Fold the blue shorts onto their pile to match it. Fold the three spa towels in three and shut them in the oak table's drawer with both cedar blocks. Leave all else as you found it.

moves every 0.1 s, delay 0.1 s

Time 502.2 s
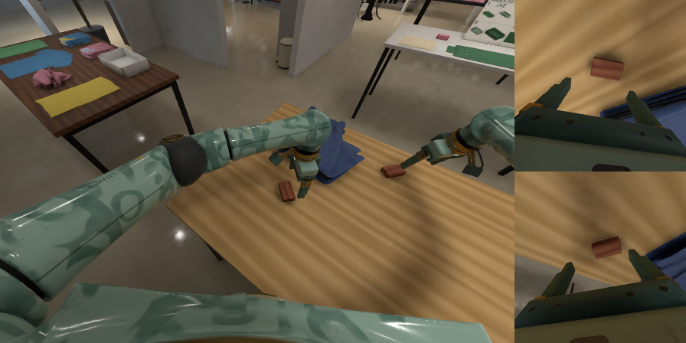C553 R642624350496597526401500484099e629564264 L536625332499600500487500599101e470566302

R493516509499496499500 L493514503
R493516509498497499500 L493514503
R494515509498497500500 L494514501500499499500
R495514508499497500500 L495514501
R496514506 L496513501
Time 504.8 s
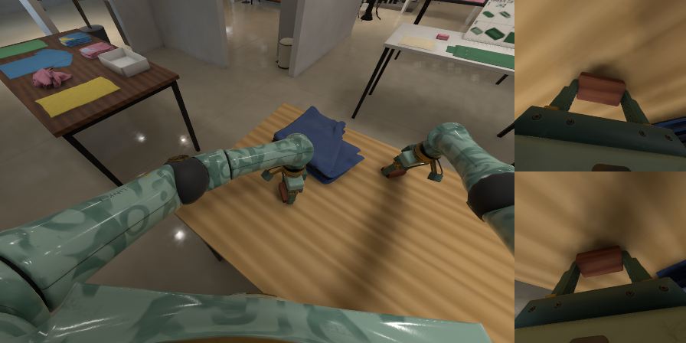C553 R637644358495597522403500477074e608568284 L531645334500600500485500599074e470575298

R500500500500500500490 L500500500500500500490
R500499500500500500490 L500500500500500500490
hold
hold
L499500499
hold
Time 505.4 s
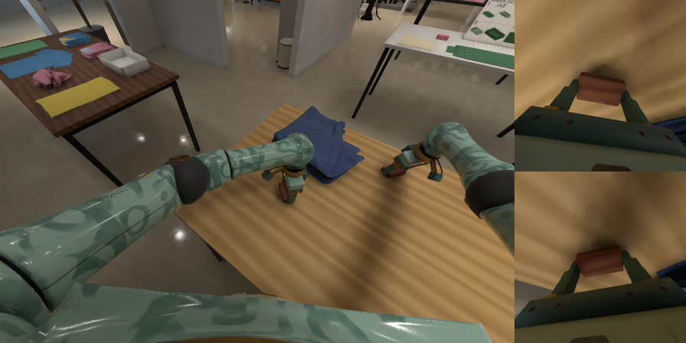C553 R637644358495597522403500477074e607567285 L531645334500600500485500599074e470575298

hold
hold
R499492498 L500492499
R499484495 L500485499
R499481492 L500481498
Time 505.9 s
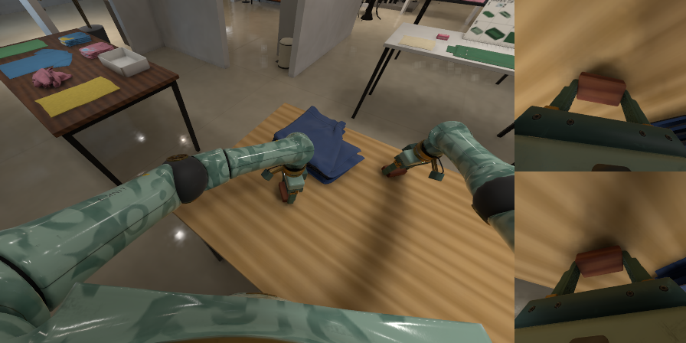C553 R637642357495598522403501477074e610568283 L531643334500600500485500599074e470575298

R498481492 L499482497
R497481492 L496483498
R495482489500498501500 L492484496
R490483484500493501500 L486485494500501500500
R486485479499487500500 L480486491500502500500
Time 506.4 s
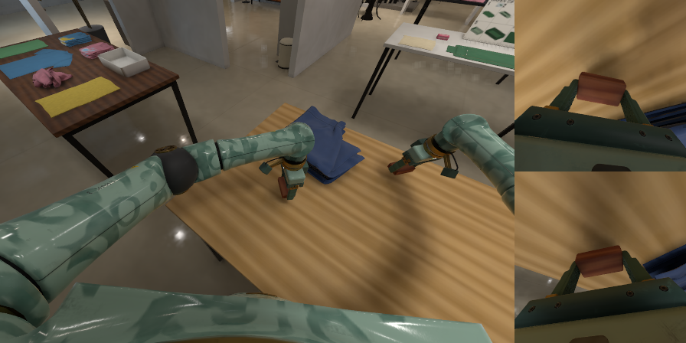C553 R634632351494597522404500473074e624568269 L528633332500600501486499599074e462572302

R482486476499483500500 L475487490499503500500
R480486474499482500500 L471488489499503500500
R480486473499483501500 L470489489499503501500
R480487472499483501500e516489477 L469489489500503501500
R478488473499482500500 L470490488499503500500
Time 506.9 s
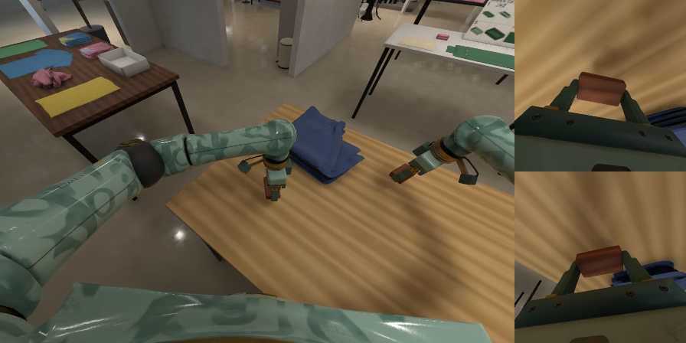C553 R625625338489598519417501445074e634565255 L513627326500600501491499600074e444571304

R475490474499482500500 L471491488499503500500
R470493476499484501500 L472493489499503501500
R465497478499485501500 L473496489499503501500
R461499479500485500500 L474498490500502500500
R459500479500485500500 L474500490500502500500
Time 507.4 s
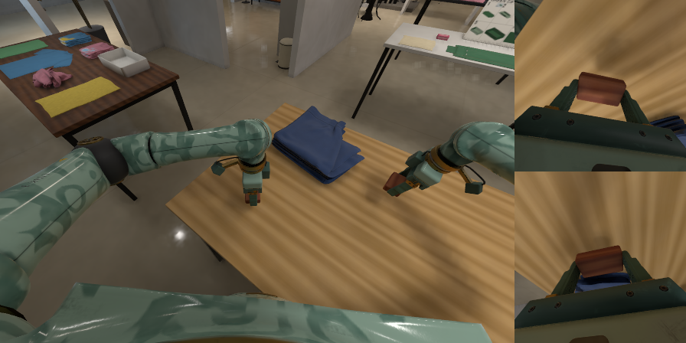C553 R608622325485598514436501423074e638562248 L499624320500600500496500600074e428569303

R458501479499485500500 L474500489500503500500
R458502480499485500500 L474500489
R458502480499485501500 L474500489499502501500
R459501480499485501500 L475500489499503501500
R459501480500485500500 L475499490500503500500
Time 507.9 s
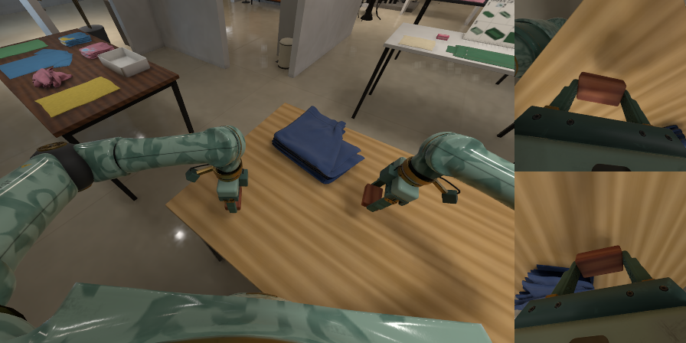C553 R589622315482598509457501410074e637564249 L486624315500600500500500600074e417569299

R459501480500486500500 L474499490500502500500
R459501479499486500500 L474500490500502500500
R459501479499485500500 L475500489500503500500
R459501480500485500500 L475500489
R462501482500487500500 L477499490499502501500
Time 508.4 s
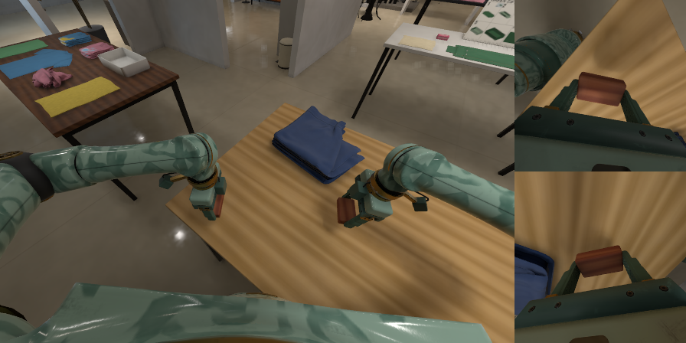C553 R565624303481598503486501401074e631571255 L472624308501600500505500600074e401567291

R476500488500492500500 L485499494
L495500498500501500500
R500500499
hold
hold
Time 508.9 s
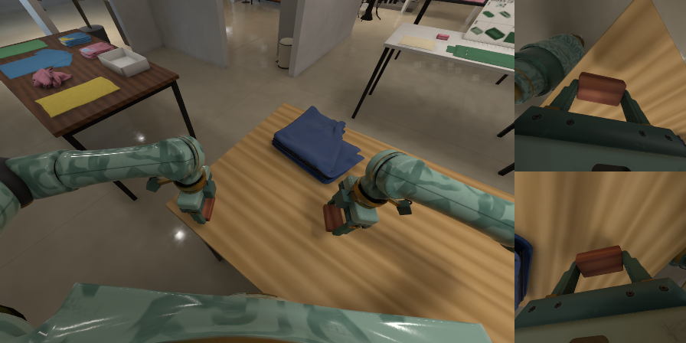C553 R559624300481598502493501400074e629573258 L468624307500600500507500600074e398566288

B498499499
B496496496
B492493493
B489490491
B485486489
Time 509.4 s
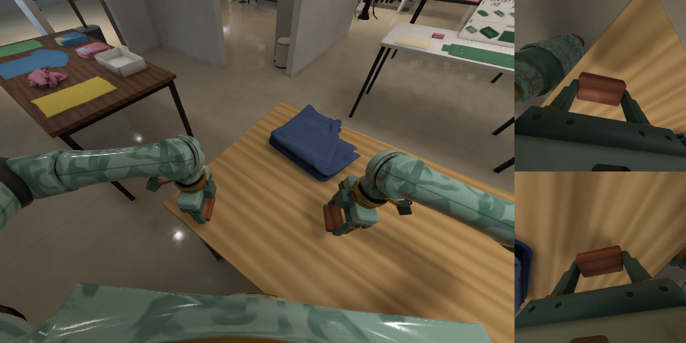C553 R559624300481598502493501400074e629573258 L468624307500600500507500600074e398566288

L500499499 B482483486
B479481483
B476479481
B473477479
B471475477
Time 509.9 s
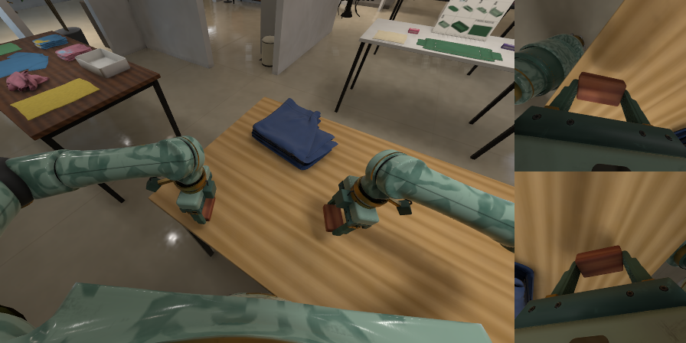C553 R559624300481598502493501400074e627573260 L468624307500600500507500600074e397566289

B468472475
B466470473
B464468472
B462467471
B461466470
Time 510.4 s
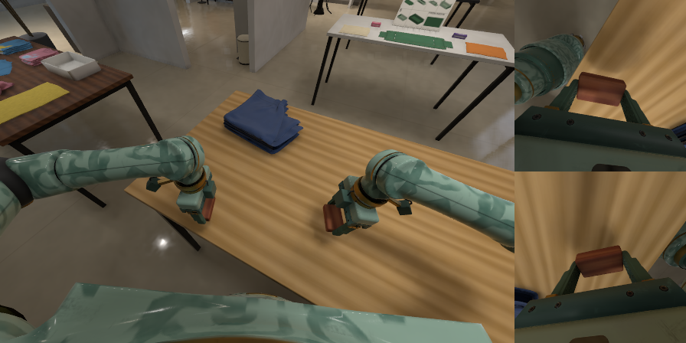C553 R559624300481598502493501400074e627573261 L468624307500600500507500600074e396566289

B460466469
B459464468
B459464467
B458464467
B458464467
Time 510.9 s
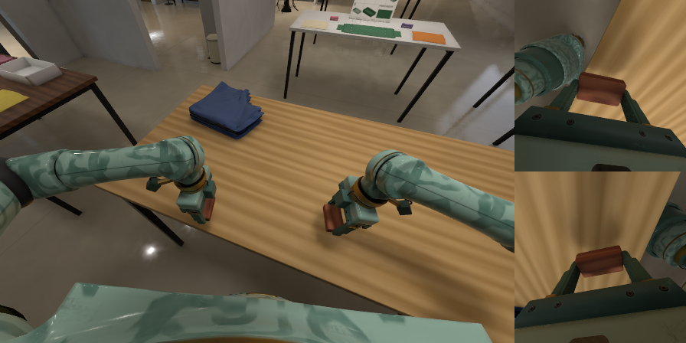C553 R559624300481598502493501400074e629573258 L468624307500600500507500600074e398566288

B458464468
B459465469
B460465468
B462466469
B463467471
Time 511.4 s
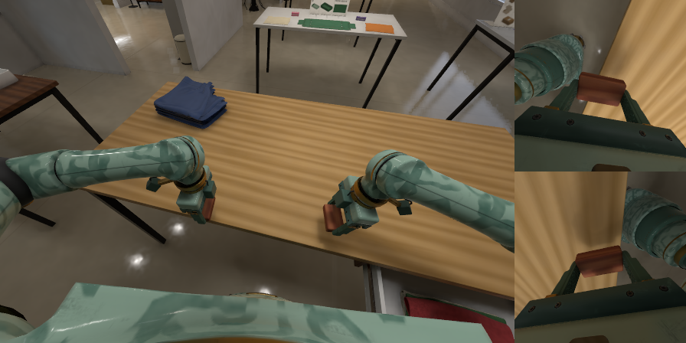C553 R559624300481598502493501400074e626573262 L468624307500600500507500600074e395566289

B464469472
B466471474
B469472476
B471474477
B474477479
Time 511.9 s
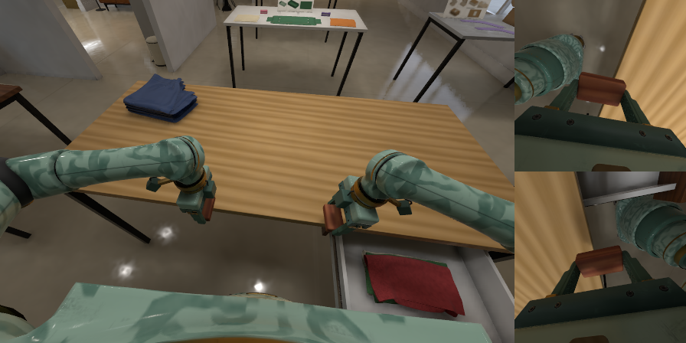C553 R559624300481598502493501400074e627573261 L468624307500600500507500600074e396566289

B477480482
B480482484
B483484486
B486487489
B489491492
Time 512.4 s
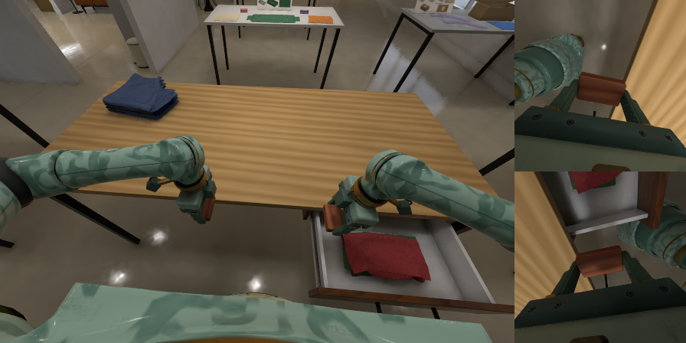C553 R559624300481598502493501400074e628573258 L468624307500600500507500600074e398566288

B492494494
B496496497
B499497499
R500500501499499500500 B500493500
B499486500
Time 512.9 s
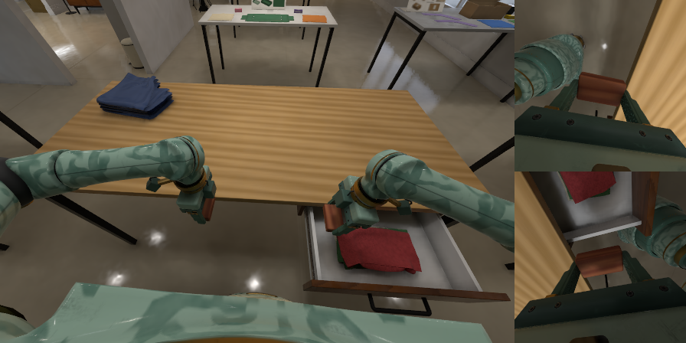C553 R559624300481598501493500400074e629573258 L468624307501600500507500600074e399566288

R501499499500500500500 L501499499 B498478500
B498471500
R502500499 B498465501
B497459501
B496453500
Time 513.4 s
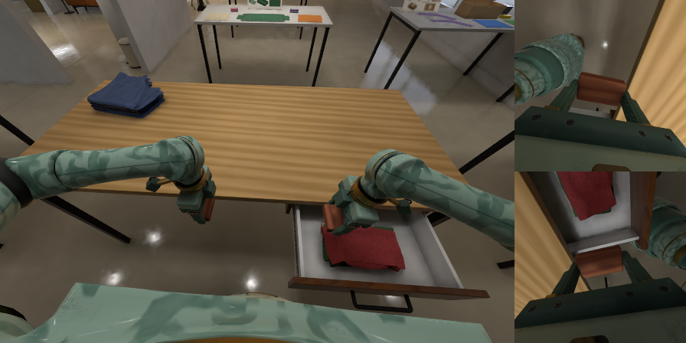C553 R559624300481598501493500400074e629573258 L468624307501600500507500600074e399566288

B496450500
B496448500
B496447500
B496447500
B496447500
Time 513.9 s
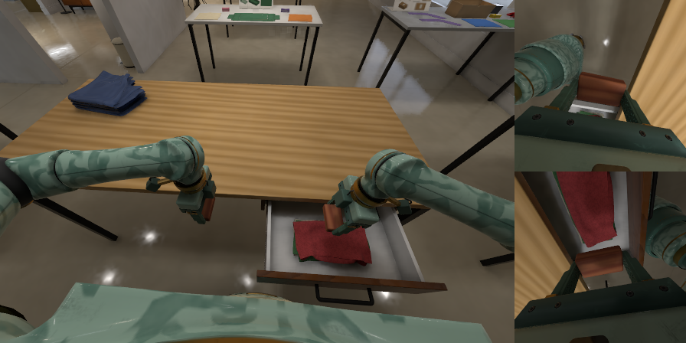C553 R559624300481598501493500400074e629573258 L468624307500600500507500600074e398566288

B496449500
B496452500
B497457500
B497463500
B497469500
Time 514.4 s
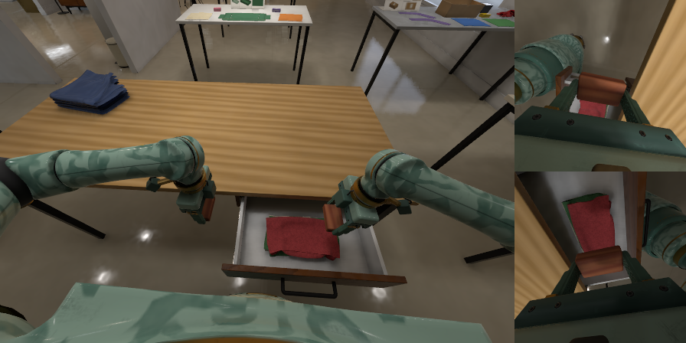C553 R559624300481598501493500400074e628573258 L468624307500600500507500600074e398566288

B498476500
B499484500
B500492500
hold
hold
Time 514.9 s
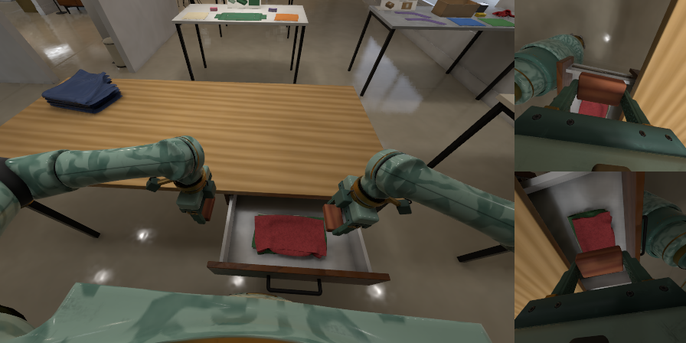C553 R559624300481598501493500400074e629573258 L468624307500600500507500600074e398566288

hold
hold
hold
hold
R511510499500500499500 L511510499
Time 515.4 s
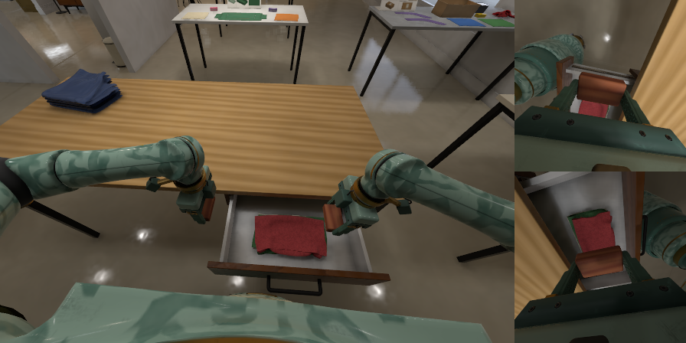C553 R559624300481598501493500400074e629573258 L468624307500600500507500600074e398566288

R522521499 L523520498
R527525500500499499500 L529525498500499500500
R526524500 L528524498
R524525500500500498500 L526525498
R522525500500500498500 L523525498
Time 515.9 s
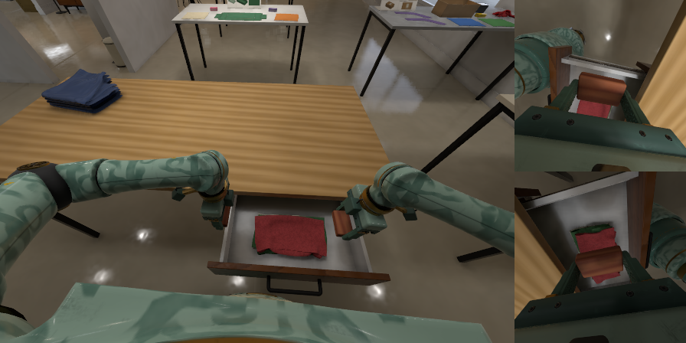C553 R571636300483599501494500400074e632573250 L481636306500600499506501600074e411576292

R519526500 L519526499501499500500
R514527500501500499500 L515527499
R510528500 L512528499
R508528500500500499500 L509528499
R507527500500500499500 L507527500
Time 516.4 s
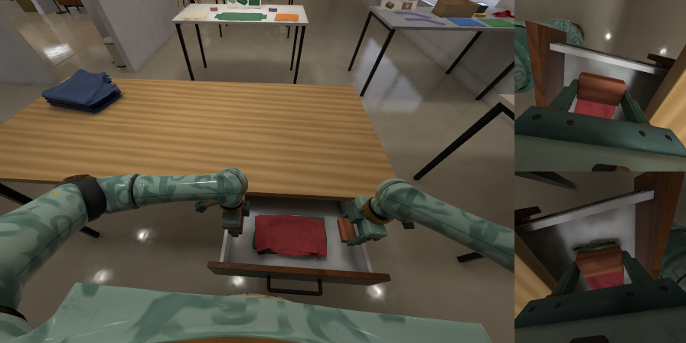C553 R579652301485599501494500400074e631577247 L489651306500600500505500600074e420585291

R506526500 L506527500
R505525500 L504526500
R503523500 L502524499
R500522499 L501523500
R500521500 L501522500
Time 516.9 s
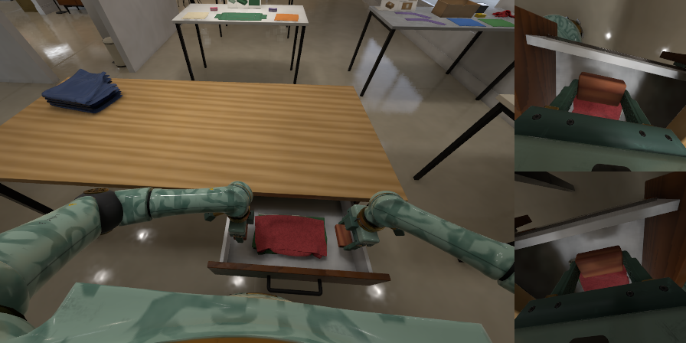C553 R581665301485599501495500400074e628583246 L491665306500600500505500600074e425591287

R500519500 L500521500
R500518500 L500519499
R500515499 L500516499
R500513499 L500514500
R500511500 L500511500
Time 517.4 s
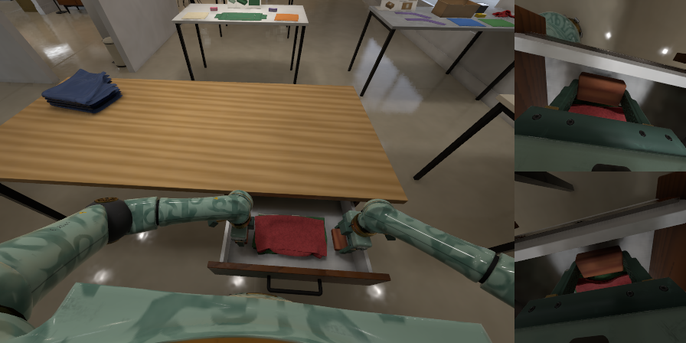C553 R581675301486599501494500400074e624587246 L491675306500600500505500600074e428595284

R500510500 L500510499
R500509499500500499500 L500509499
R500508499 L500509500
R500505500 L499505500
L499501500
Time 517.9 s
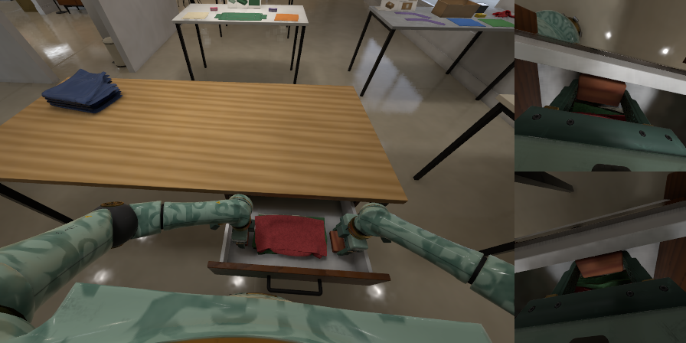C553 R581679301486599501494500400074e622589247 L491680306500600500505500600074e429596283

hold
hold
R500499500
hold
hold
R500499500
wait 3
L500500500
R500500499 L500501500
R500501500
R500501500 L500501499
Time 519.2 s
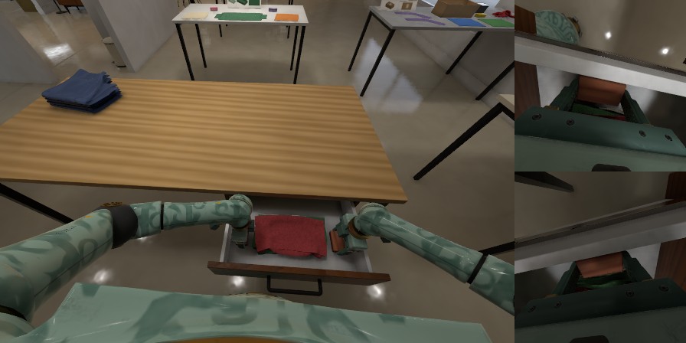C553 R581679301486599501494500400074e622590247 L491681306500600500505500600074e430596283

R500501500 L500501499
R499501499 L500501500
R499501499 L500501500
R499501500 L500501499
R500501500 L500501499
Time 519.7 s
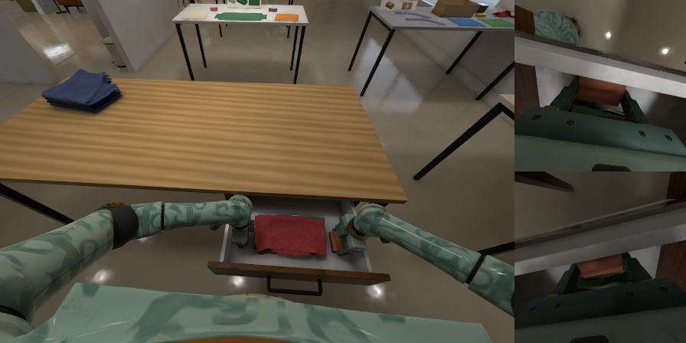C553 R581680301486599501494500400074e621590247 L491681306500600500505500600074e430597283

R500501500 L500501500
L500501500
R499501500 L500501500
L500501499
R500501500 L500501499
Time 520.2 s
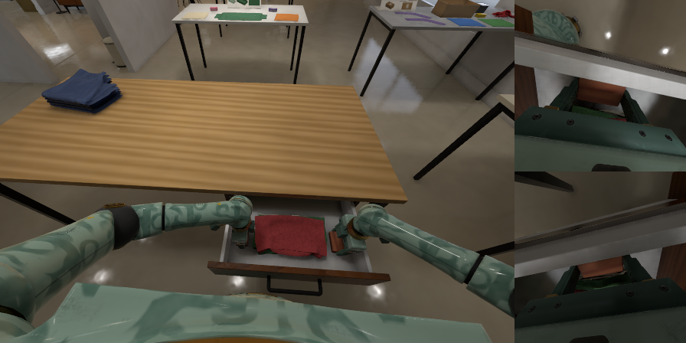C553 R581681301486599501495500400074e621590247 L491682306500600500505500600074e430597282

R500501500
R500501499 L500501500
hold
hold
hold
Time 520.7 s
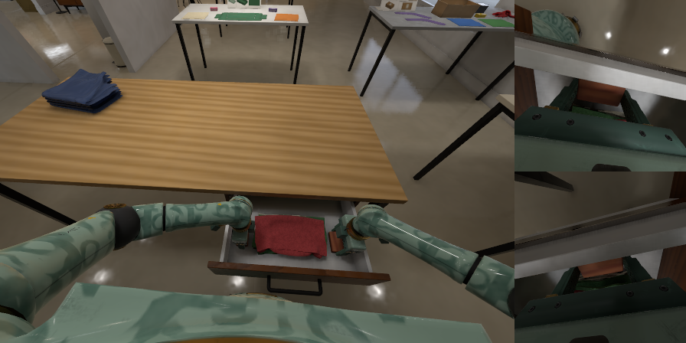C553 R581681301486599501494500400074e621591247 L491683306500600500505500600074e431597282

R500501500500500500514 L500500500500500500514
R500500500
hold
hold
hold
hold
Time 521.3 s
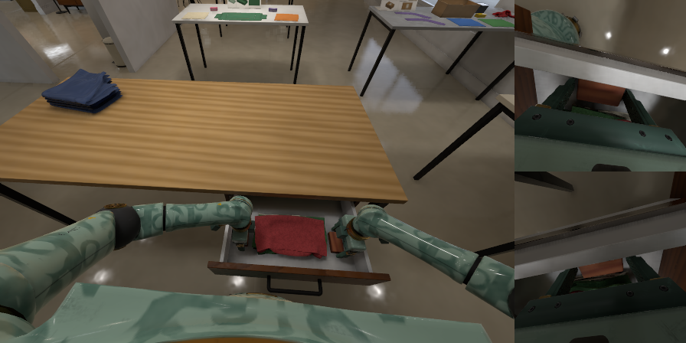C553 R581682301486599501494500400088e621591247 L491683306500600500505500600088e431597282

R500490499 L499489500
R500480499 L499478500
R500476499 L499474500
R500476499499500500500 L499475500
R501476498 L500474500
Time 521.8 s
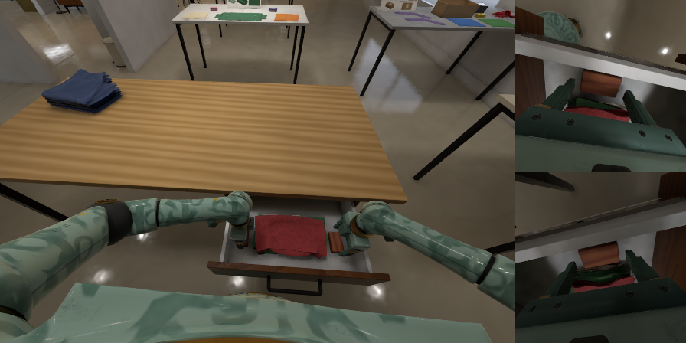C553 R581672301486599501494500400088e625586246 L491673306500600500506500600088e426594285

R500475498499500500494 L499473500
R499474497 L498473499
R498472496500500499494 L497473499500500500500
R497472496500500498500 L497472499
R496472496499500498494 L496471499
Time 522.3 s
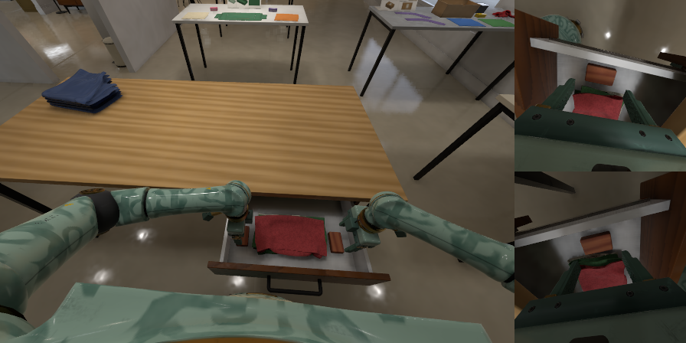C553 R580659299487599501494500400076e629581245 L490660306500600500505500600088e422590287

R496475495 L495474499
R497478494500499498497 L495477499
R498483493502494496500 L494483498
R498490493504489495497 L493488498500500500500
R497495493505486494500 L492492498501500500500
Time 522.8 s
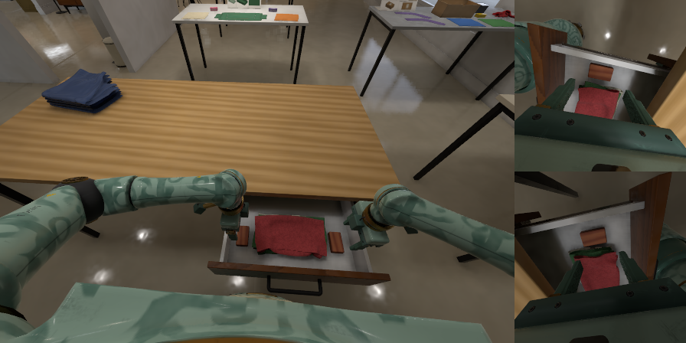C553 R579648296494600503503503400064e633575245 L487647305500600501505499600088e417583290

R497497492506486494497 L492494499
R498498491506486494500 L491496499501500500500
R499499491506486493500 L492496498501500500503
R498499492506486493500 L492496498
R497498493506486493495 L491496498501500500500
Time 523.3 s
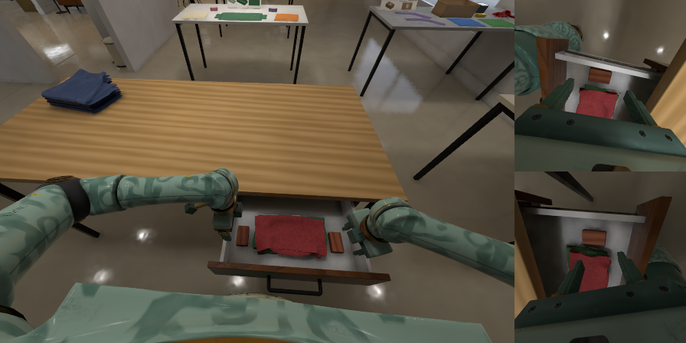C553 R578647292503599513527512404061e633576244 L483645304500600502505498600091e413582289

R497498492505486493500 L491496498
R497498492505486494497 L491496498501500500500
R498499492506486494500 L492495499
R498498492506486493497 L491495499501500500500
R497498492506486493500 L491496498
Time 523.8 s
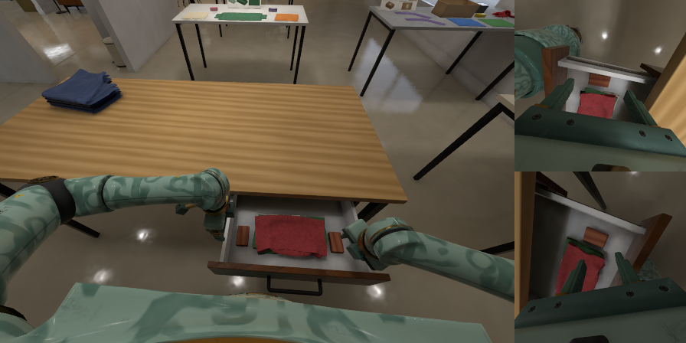C553 R577646288510596525553516417050e633576241 L478642303501600504505496600091e408580288

R496498493506486494500 L491496498501500500500
R497499492506486494500 L491496498
R497499492506486493496 L492496498501500500503
R497500492506486493500 L492496498
R497500492506486494500 L491496498501500500500
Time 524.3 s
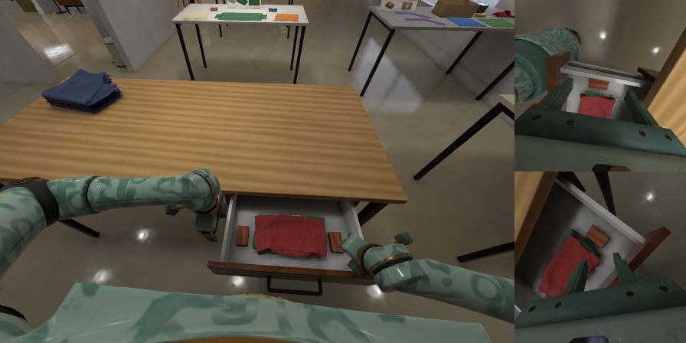C553 R575645284513591540576516438046e633578237 L473640302501600506505494600094e403577285

R497499492506486494500 L491496498
R497499492506486493496 L492496498501500500500
R496500492506486493500 L491496498
R496500493506486494500 L491495498501500500500
R496499492506486494500 L491496498
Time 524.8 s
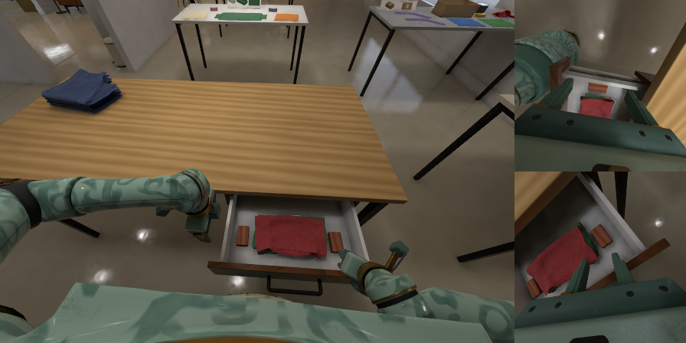C553 R573645280511584553592512461042e634578234 L469638301501600508505492600094e398575283

R496499492506486494496 L492496499501500500503
R496499492506486493500 L491496498
R496500492506486493500 L491496498501500500500
R495500490506486494500 L490495498
R494501487505487494495 L489494498501500500500
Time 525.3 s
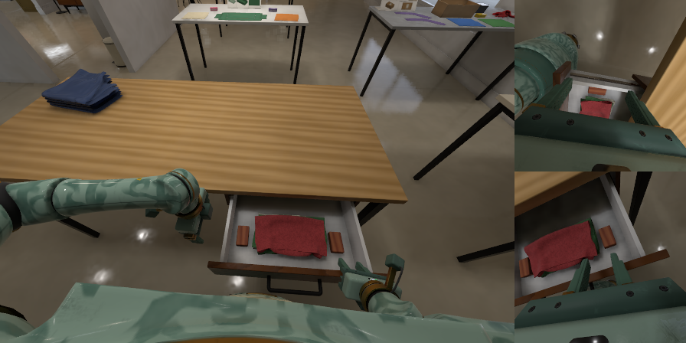C553 R571645276507577563599504485038e634578231 L464636300501600509505491599097e394573280

R493502483505492496500 L487493498502500500500
R491504479505497498497 L485493497502500500503
R490506478505500500500 L484493497502500500500
R491509479505501500500 L484493497
R493513484504500500500 L487494498501500500500
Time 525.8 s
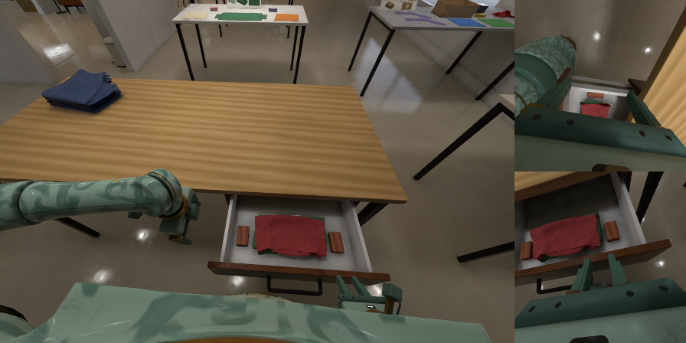C553 R566648265504570571600500494030e631583225 L456632299501599513505487599100e386567274

R494517489503500500500 L491496498
R495520494503500500500e490513501 L494497498
R496522496503500500500 L494497499501500501500
R497523498503500500500 L495497499
R497521498502500500500 L496498499
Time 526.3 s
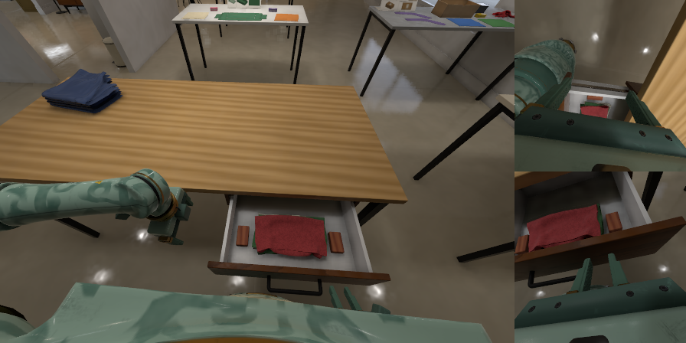C553 R564659261504566575600500494030e626590224 L452630298501599514506486599100e383565271

R498513499
hold
R500500500500500500500
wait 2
R500500503
R500500506
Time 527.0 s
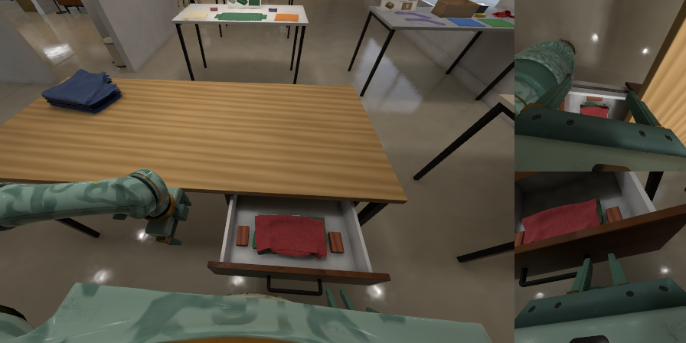C553 R563662261504565576600500494030e624592224 L452630298501599514505486599100e383565271

R500500507501500500500
R501499506
R501499506
R500500506
R500500507
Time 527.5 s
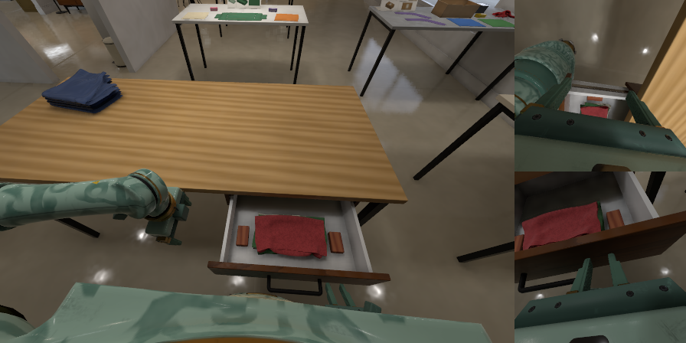C553 R564662265504564577600500494030e624592226 L452630298501599514505486599100e383565271

R501500506
R501500504
hold
hold
hold
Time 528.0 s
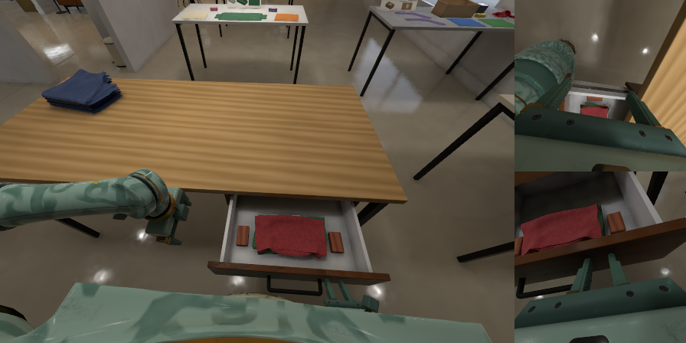C553 R564663267504564577600500494030e624592227 L452630298501599514505486599100e383565271

hold
hold
R499500499
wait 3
R501500506
R501499512
R502499515
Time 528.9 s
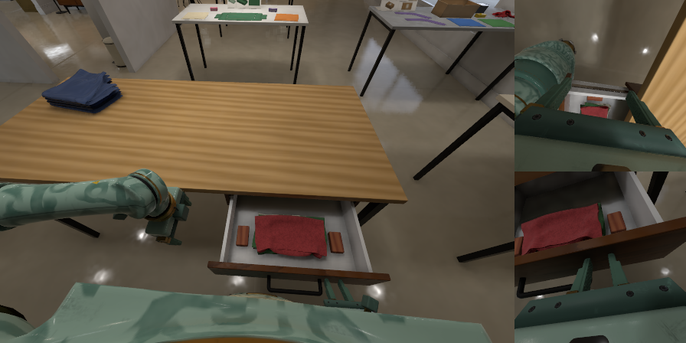C553 R564663268504564576600500495030e624592228 L452630298501599514505486599100e383565271

R502499518
R502499519
R502499518
R502499517e500499511
R502499518
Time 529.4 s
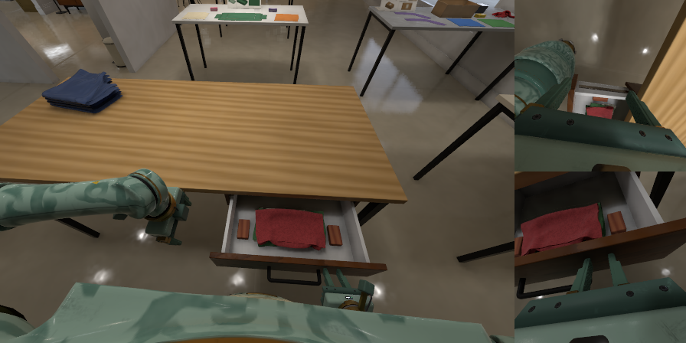C553 R564663275504565576600500495030e625591231 L452630298501599514505486599100e383565271

R502499518
R502499518
R502499518
R502499518
R502499518
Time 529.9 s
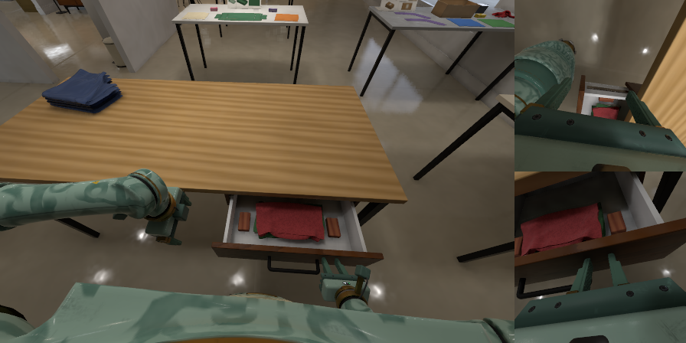C553 R564663283504565576600500495030e624590236 L452630298501599514505486599100e383565271

R502499518
R502499517
R502499517
R502499518
R503499518
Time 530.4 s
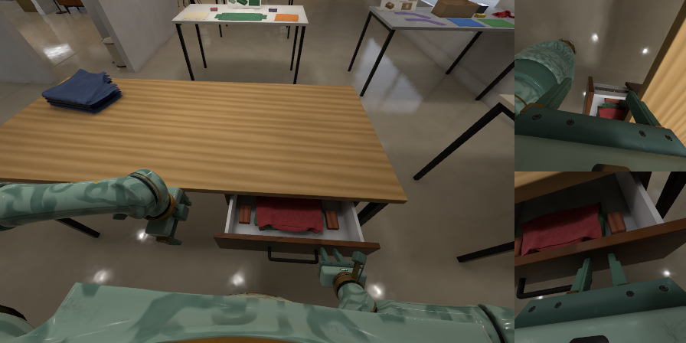C553 R565663290504565576600500495030e624590239 L452630298501599514505486599100e383565271

R503499518
R502499518
R502499518
R502499517502500500500
R502499517
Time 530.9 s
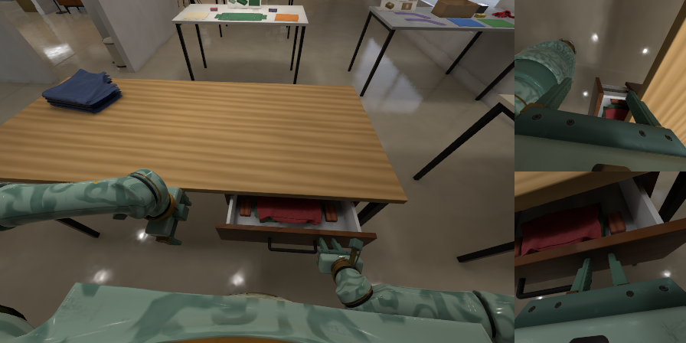C553 R565662299504565576600500495030e623590243 L452630298501599514505486599100e383565271

R502499517
R502499518e498498511
R502499518e498498511
R502499518e498499509
R502499517e497499508
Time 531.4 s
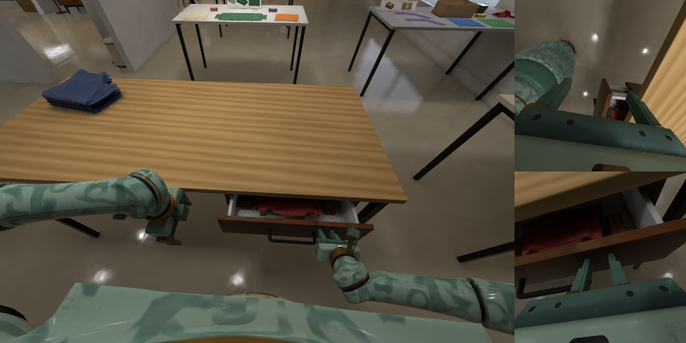C553 R566662307504564577600500495030e623589247 L452630298501599514505486599100e383565271

R502499517502500500500e497499508
R502499517
R502499517
R502499517
R502499518501500499500
